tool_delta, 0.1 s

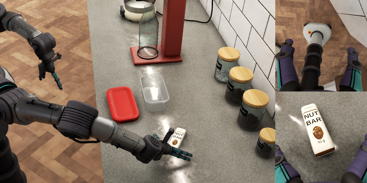R 125 882 763, 51 61 60, 76 1 -65, 83, tips 0 -69 83, 8 67 86, -8 67 86. L -314 851 1045, 0 100 0, 80 0 -59, 83, tips 0 50 96, 8 -49 97, -8 -49 97. Camera 1813, 1 65 76, 100 -1 0

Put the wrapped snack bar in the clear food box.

R500500500t500496496i500506494m500506494 L500500500
